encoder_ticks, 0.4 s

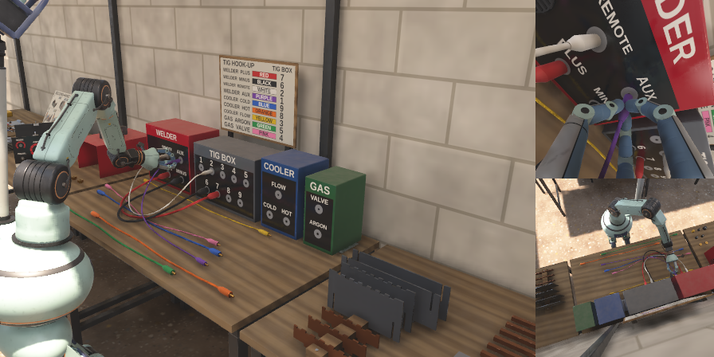R joints -37 45 98 50 -54 31, 630 315 154, 96 -3 -29, 12 -86 50, 8, tips 0 -10 145, 8 5 145, -14 10 146. Torso joints 276. Base. Camera -529 -1393 782, 68 66 -33, 70 -71 1
1623,2564,3160,2617,1429,2402,8,0,-10,145,8,5,145,-14,10,146,276,0,0,2048

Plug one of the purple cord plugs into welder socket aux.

1634,2580,3127,2616,1448,2389,37,0,21,122,-27,-15,109,24,-15,109,276,0,0,2048
